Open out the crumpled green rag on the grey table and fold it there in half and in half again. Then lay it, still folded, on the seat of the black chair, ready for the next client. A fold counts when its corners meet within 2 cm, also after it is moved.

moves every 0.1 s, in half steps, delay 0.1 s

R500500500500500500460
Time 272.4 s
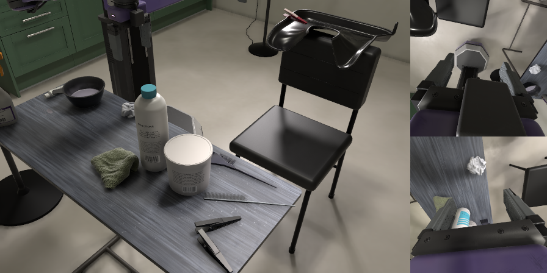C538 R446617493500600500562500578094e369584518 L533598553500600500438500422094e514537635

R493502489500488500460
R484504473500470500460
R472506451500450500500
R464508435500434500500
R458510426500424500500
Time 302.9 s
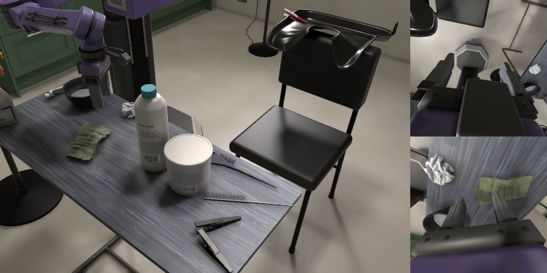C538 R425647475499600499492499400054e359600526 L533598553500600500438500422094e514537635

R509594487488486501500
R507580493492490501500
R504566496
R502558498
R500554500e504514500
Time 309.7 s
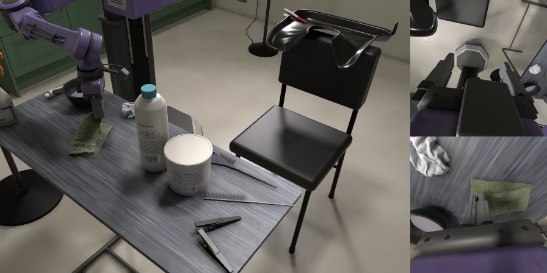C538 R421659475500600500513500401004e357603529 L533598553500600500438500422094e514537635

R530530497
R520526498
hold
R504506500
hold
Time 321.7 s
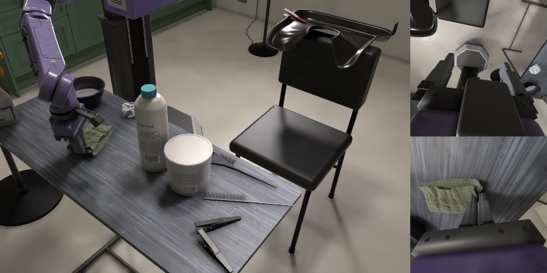C538 R413665446502599515484516402007e383585511 L533598553500600500438500422094e514537635

R515436554494512503500
R519450564492514503500
R522466570490516503500
R524484574488518503500
R524498574488518503500
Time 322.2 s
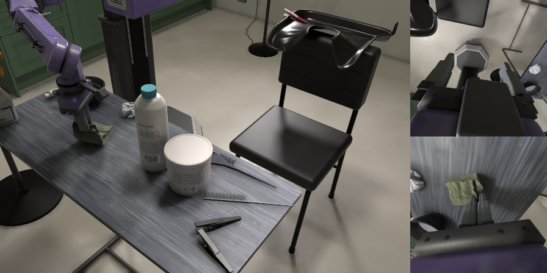C538 R417655457502600510476510403006e368591519 L533598553500600500438500422094e514537635

R520512566488516503500
R517520554490514503500
R511518535
hold
hold
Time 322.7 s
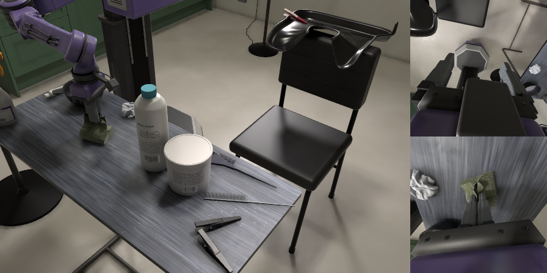C538 R420657468500600502467502406006e360601525 L533598553500600500438500422094e514537635

hold
R500500502
hold
R500502504
R501510514498500500500
R502520524496500500500
R503530530
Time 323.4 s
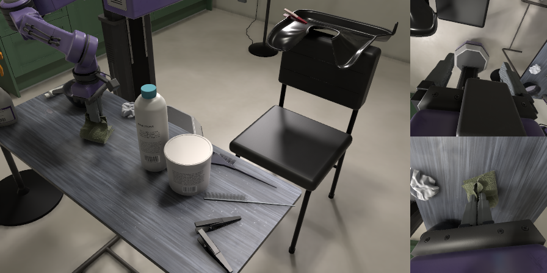C538 R420658470500600502467502406006e359602527 L533598553500600500438500422094e514537635

R503536530496500500500
R502538526
R502536522
R501526514
hold
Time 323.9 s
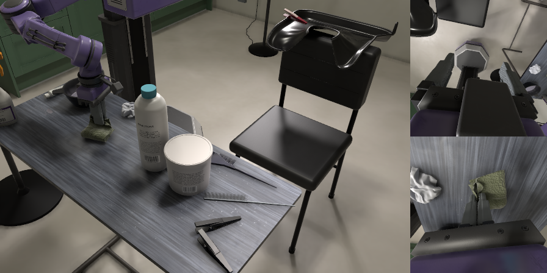C538 R421664474500600500467500406006e357606530 L533598553500600500438500422094e514537635

hold
hold
hold
R500500500500500500519
hold
hold
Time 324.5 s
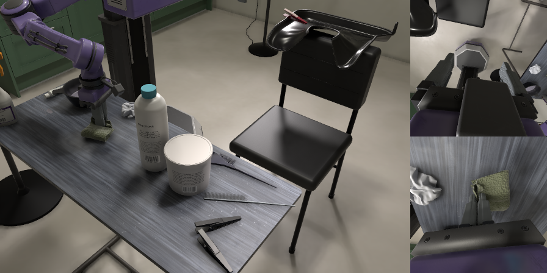C538 R421666475500600500467500406014e357606530 L533598553500600500438500422094e514537635

hold
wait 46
R500490502
R500470504
R501442506
R501414510
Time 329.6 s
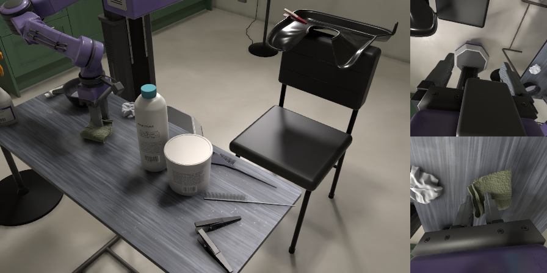C538 R421664476500600500467500406025e357606530 L533598553500600500438500422094e514537635

R503404510
R503412510
R503434508
hold
R500482502
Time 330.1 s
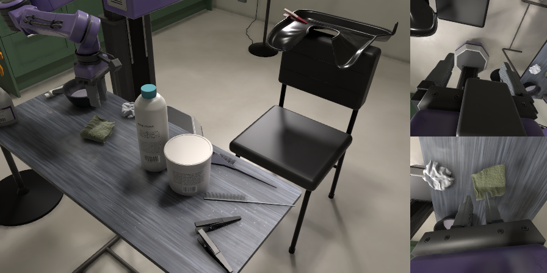C538 R421648477501600499467500406025e356603530 L533598553500600500438500422094e514537635

hold
hold
hold
hold
R504524504496498504511
R505548508490498505500
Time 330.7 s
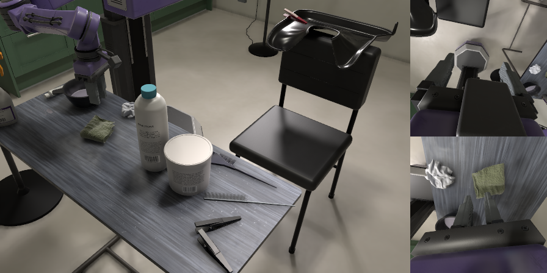C538 R421646478500600500467500406025e356603530 L533598553500600500438500422094e514537635

R509572513485496507500
R509582513483496507500
R507578511
R503570508492498501500
R502560504
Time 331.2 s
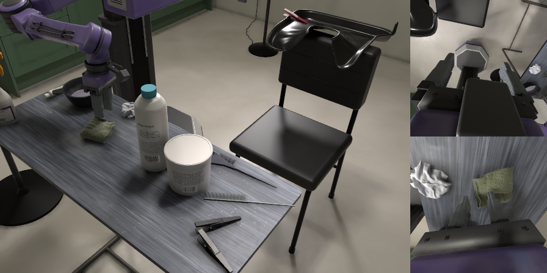C538 R423660479496600491469490405036e355605531 L533598553500600500438500422094e514537635

R502552502e502516504
R500536500e502514502
hold
hold
hold
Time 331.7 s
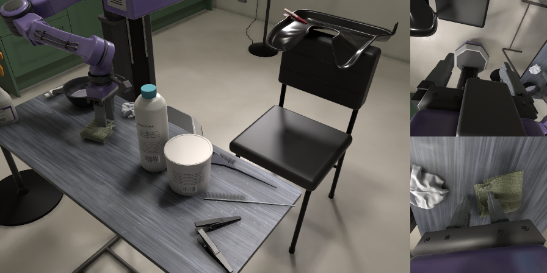C538 R423668480496599490470489405036e355608532 L533598553500600500438500422094e514537635

hold
R500500500500500500493
hold
R500500502500500500493
hold
R500502502500500500493
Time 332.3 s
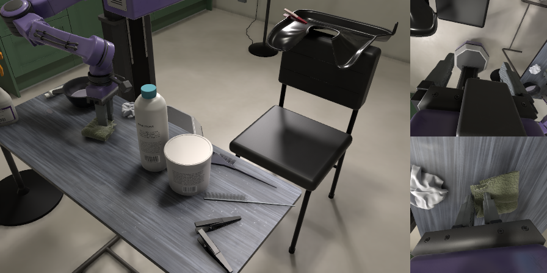C538 R423668480496599490470489405022e355608532 L533598553500600500438500422094e514537635

hold
R500502500502500500494
hold
R500500500500500500497
R500500500500500500500
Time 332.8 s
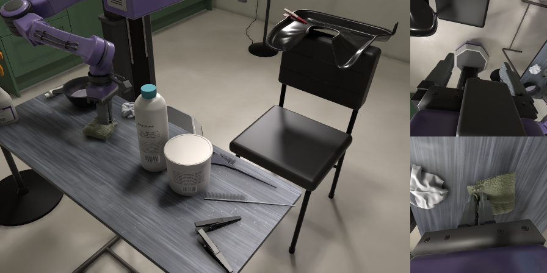C538 R423668480496599490470489405010e355608532 L533598553500600500438500422094e514537635

R500502500500500500497
hold
hold
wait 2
R500502500500500500504
hold
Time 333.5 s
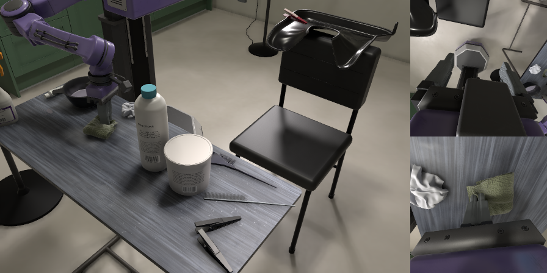C538 R423668480496599490470489405003e355608532 L533598553500600500438500422094e514537635

hold
hold
hold
R504478500498500500519
R508456501496500502500
R516440501488500503500
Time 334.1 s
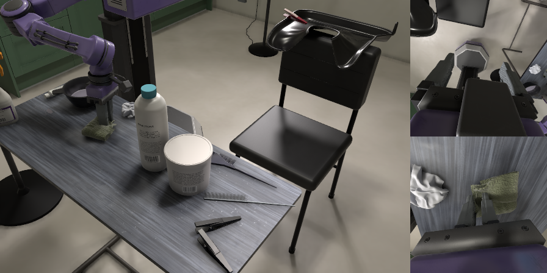C538 R423668480496599490470489405022e355608532 L533598553500600500438500422094e514537635

R524438502481500506500
R520454504483500507500
R514474501
hold
R502496500498500500500
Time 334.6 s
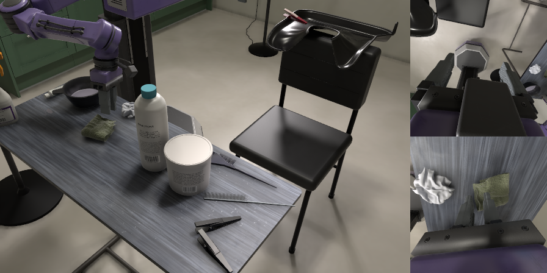C538 R426658480493598481470480407022e356605531 L533598553500600500438500422094e514537635

hold
hold
R498516496498500500528
R499532490496500502500
R497546486
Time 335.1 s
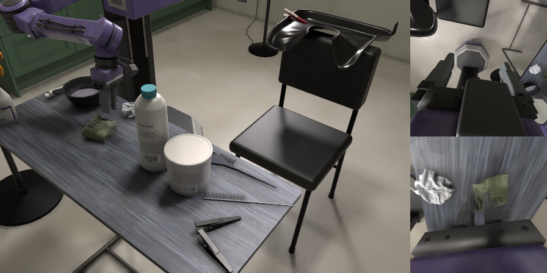C538 R426658480493598480470479407032e356605531 L533598553500600500438500422094e514537635

R497550486494500501500
R497550486494500501500
R497546486494498501500
R499534490
hold
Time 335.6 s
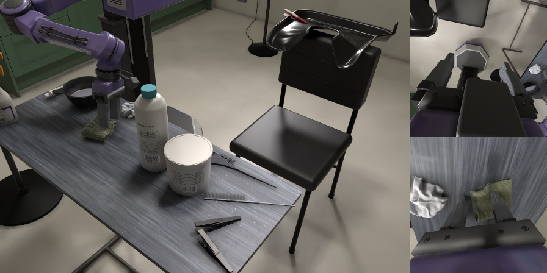C538 R426667477492597477471475408050e357605530 L533598553500600500438500422094e514537635

R500508498498500500500
hold
hold
hold
R500504500500500500493
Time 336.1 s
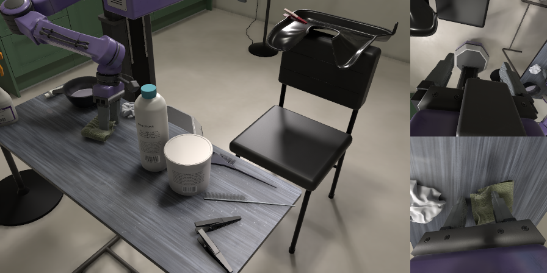C538 R426669477492597475471474408050e357605530 L533598553500600500438500422094e514537635

hold
R500502500500500500493
hold
R500502500500500500493
hold
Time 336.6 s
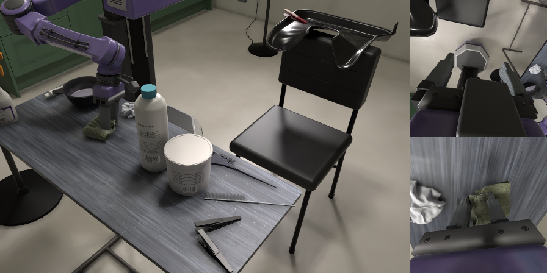C538 R426669476492597475471474408029e357605530 L533598553500600500438500422094e514537635

R500502500500500500493
hold
R500502500502500500493
hold
R500502502502500500494
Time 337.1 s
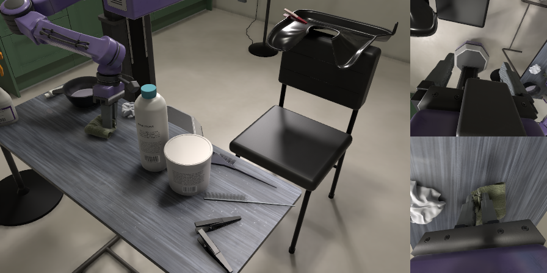C538 R426669476492596475471474408017e357605530 L533598553500600500438500422094e514537635

hold
R500504502500500498495
hold
hold
hold
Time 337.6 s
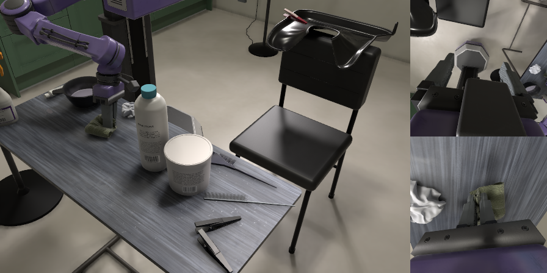C538 R426669476492596475471474408012e357605530 L533598553500600500438500422094e514537635

R498504500502502500496
R498502500
R498490498
R497476494
R495462490
R493452483500500500496
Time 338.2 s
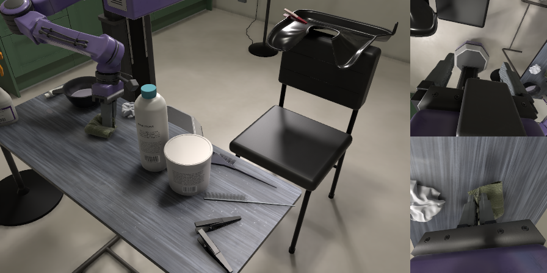C538 R426667476492597475470474408011e357605530 L533598553500600500438500422094e514537635

R494452481500500500504
R496458482
R497472488
hold
hold
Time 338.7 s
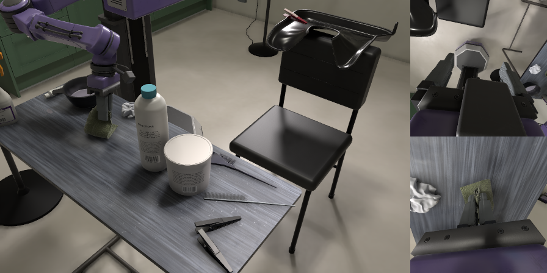C538 R425659473492597476470474408010e357604529 L533598553500600500438500422094e514537635

hold
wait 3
R500478498 L502500522
R500454498500498500500 L502498546
R506434499500492500500 L504496571
R514428503500484500500 L504496587
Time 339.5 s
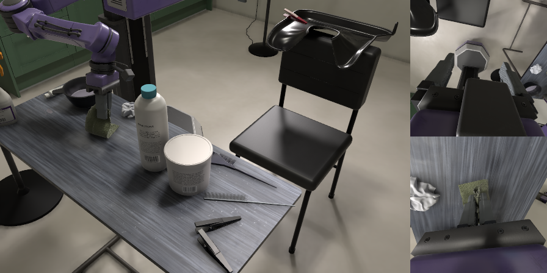C538 R424657472492597476470474408010e357604529 L533598555500600500438500422094e514536637

R524436506500470502500 L504496593
R533448509500456502500 L504496593
R539458511500444500500 L504496593
R545464514500438500500 L504496595e506472589
R547470516500436500500 L504498597
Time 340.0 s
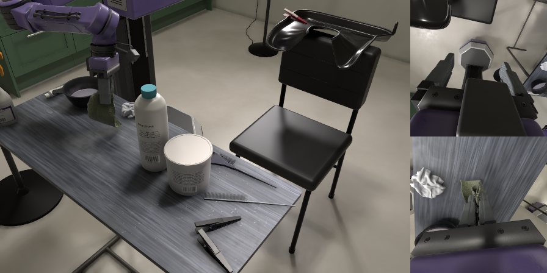C538 R429645473497597475491474404010e358601528 L534597572500600499438500422094e515527653

R551472518500436500500 L504498595
R552474521500438500500 L504498589e511492585
R558478525500440498500 L503498577e519500578
R573482535500440498500 L501498552e519506554
R592488548500440498504
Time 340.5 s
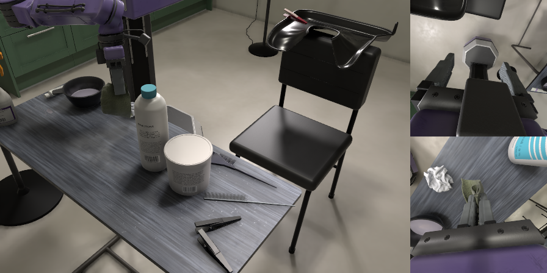C538 R439639477508597476531474408010e359599526 L535597590500600499438500422094e516524670

R607492558500438500500
R615496562500438500500
R617500566500436500500
R618502569500436498500
R618506571500438498500
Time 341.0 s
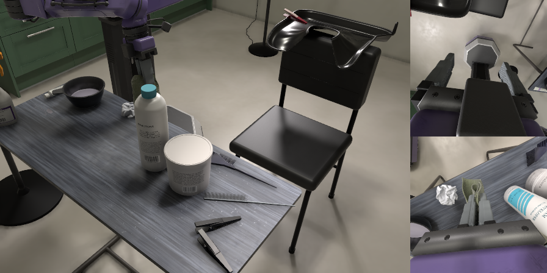C538 R459638487517597481566475429009e368589518 L535597594500600500438500422094e518525674

R618510573502442498504
R622516575502450498500
R626520577502458498500
R630526580500464498500
R629530582500468498500
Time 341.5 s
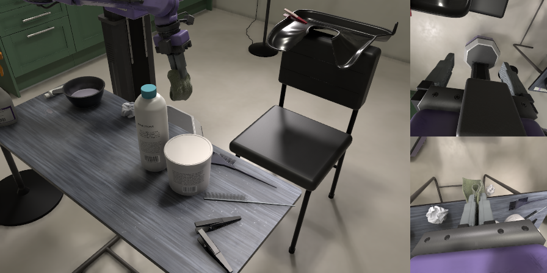C538 R482640501523597489587475458009e386576511 L535597594500600500438500422094e518525674

R629534582500468498500
R629534582500470498500
R629536582500470498500
R629536584500470498500
R629536584500470498500
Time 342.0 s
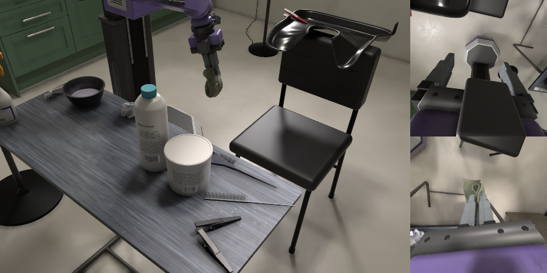C538 R507646516524597493594475477009e413570509 L535597594500600500438500422094e518525674

R629536584500470498500
R629534582502470498500
R629536582500470498500
R629534582500470498500
R629534582500470498500
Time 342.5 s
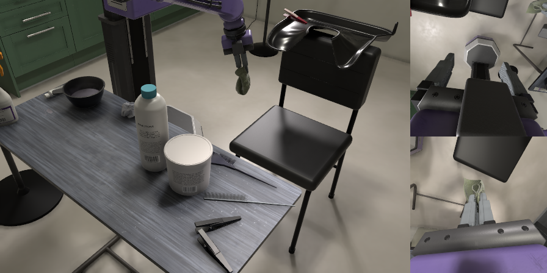C538 R532653532525597499597475496009e440573516 L535597594500600500438500422094e518525674

R627534581500470498500
R624534579500472498500
R608530570500476498500
R585524556500480498500
R555514535
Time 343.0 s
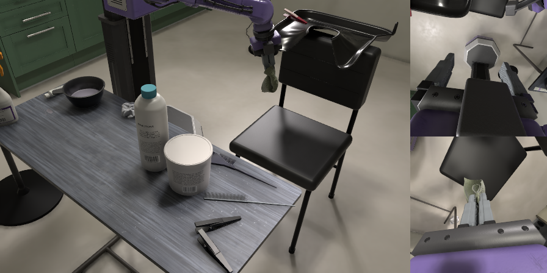C538 R558660548524597505595475516009e465585535 L535597594500600500438500422094e518525674

R529508517
hold
hold
hold
hold
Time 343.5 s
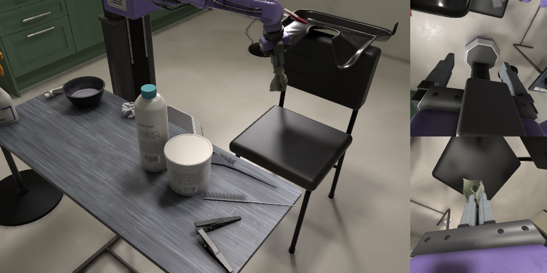C538 R563661551525597506595474520009e468587539 L535597594500600500438500422094e518525674

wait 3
R500506500500498500500 L500506500
R500516500e498516498 L500516500e500516500
R500528500e498530498 L500530500e500530500
R500542500e498544498 L500542500e500546500
R500554500e498552498 L500554500e500554500
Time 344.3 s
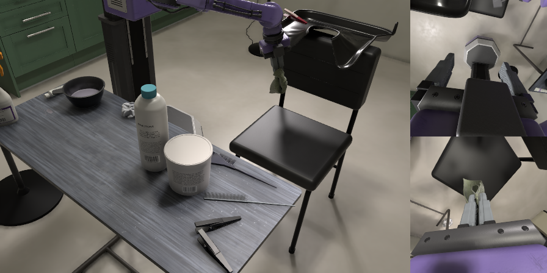C538 R563664551525597506594474521009e468590539 L535600594500600500438500422094e518526674

R500566500e500562500 L500566500e502558500
R500570500e500564500 L500570500e502560498
R500566500e500564500 L500566500e502560498
R500562500e500560500 L500562500e500558500
R500558500e500558500 L498560500e500558500
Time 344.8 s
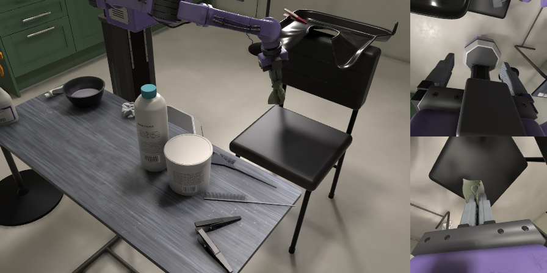C538 R563677551525597506594474521009e468601539 L535612594500600500438500422094e518537674

R500556500e500556498 L498556500e500558500
R500556500e500556498 L500556500e500558500
R500558500e500558498 L500558500e500558500
R500556500e498556498 L500556500e500558500
R500558500e500558498 L500558500e500558500
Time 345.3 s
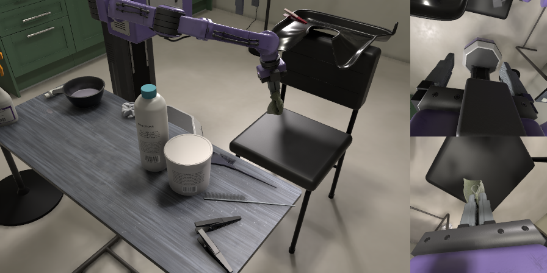C538 R563688551525597506594474521009e468612539 L535623594500600500438500422094e518549674

R500558500e500558500 L500558500e500558500
R500556502e500556498 L500556500e500558502
R500558502e500558500 L500558500e500558500
R500556502e500556498 L500556500e500558500
R500558500e500558498 L500558500e500558500
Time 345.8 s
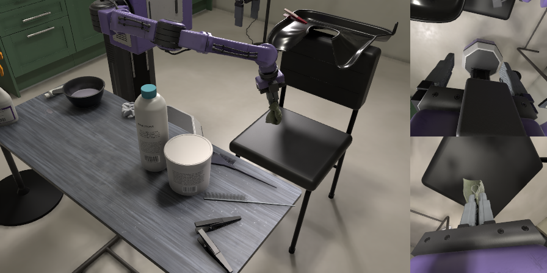C538 R563700551525597506594474521009e468624539 L535635594500600500438500422094e518560674

R500556500e498558498 L500556500e500558500
R500556500e498556498 L500556500e500558500
R500554500e498556498 L500556500e500558502
R500552500e498554498 L498554500e498558502
R500546500e498552498 L500546502e498558504
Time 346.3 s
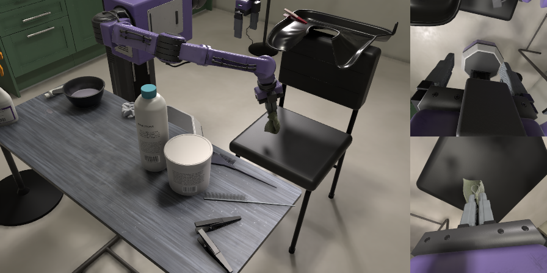C538 R563711551525597506594474521009e468635539 L535646594500600500438500422094e518571674

R500536500e498540498 L500534500e498546502
R500522500 L500522500e498530502
hold
hold
hold
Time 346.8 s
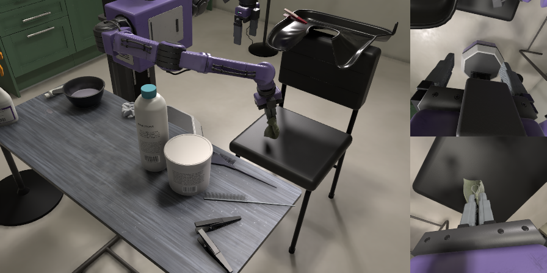C538 R563716551525597506594474521009e468642539 L535651594500600500438500422094e518580674

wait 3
R508510503
R518522506
R527532508
R531538511
R531540511
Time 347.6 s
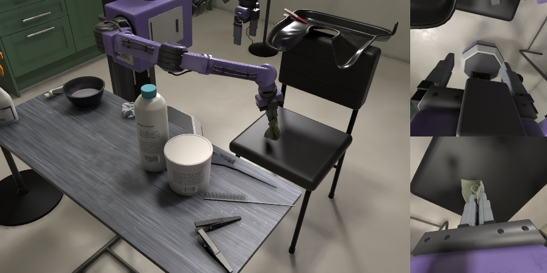C538 R565719552525597506594475521009e470645542 L535652594500600500438500422094e518580674

R531540511
R529538509
R525536508
hold
R508514505
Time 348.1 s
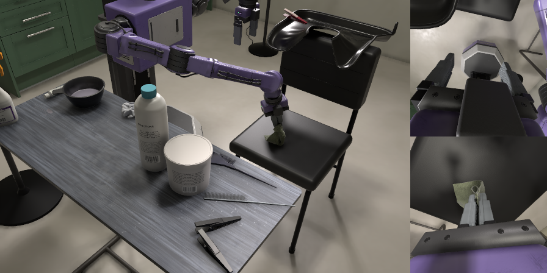C538 R571726554525597506594475521009e476654556 L535652594500600500438500422094e518580674

hold
hold
hold
hold
R492510497
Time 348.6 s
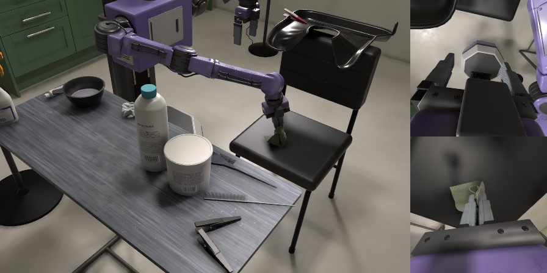C538 R572728554525597506594474521009e477657561 L535652594500600500438500422094e518580674

R484522497
R474530494500504500500
R470534495502506498500
R470534497
R474536500502504500500
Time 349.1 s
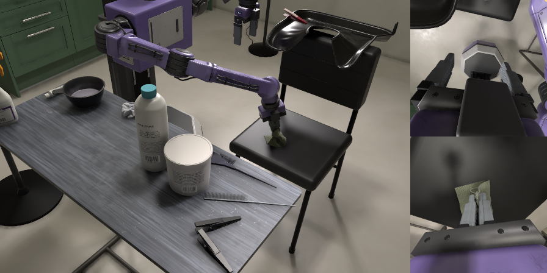C538 R568733553525597505595474519009e474656553 L535652594500600500438500422094e518580674

R478536500
R482534500
hold
R494512499
hold
